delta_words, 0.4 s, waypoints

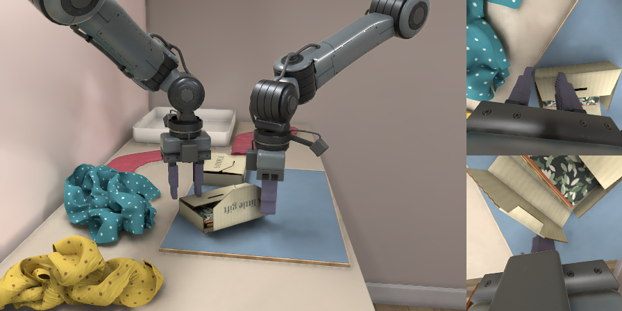R 78 363 766, 0 100 0, 10 0 100, 0. L -88 365 839, 0 100 0, 96 0 29, 39. Base. Camera 422, 1 32 95, 100 -3 0

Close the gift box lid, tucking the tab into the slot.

R left 17 up 8 away 23 tipaway 1 L down 4 near 2 tipaway 0 close 1 B500500500
